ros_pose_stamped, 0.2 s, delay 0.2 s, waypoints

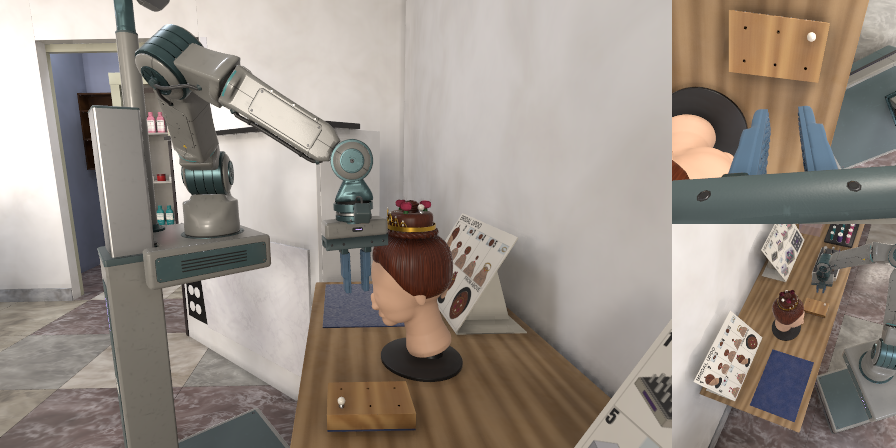R 153 -507 952, 2 -2 -100, -91 41 -3, 22. Camera -260 -1018 1183, 58 80 -18, 81 -59 -2
pose: {position: {x: 0.1528, y: -0.5065, z: 0.9522}, orientation: {x: -0.543, y: 0.839, z: -0.015, w: 0.003}}
gripper: {position: 0.0221}

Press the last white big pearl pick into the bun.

pose: {position: {x: 0.1160, y: -0.5195, z: 0.8513}, orientation: {x: -0.630, y: 0.776, z: -0.016, w: -0.002}}
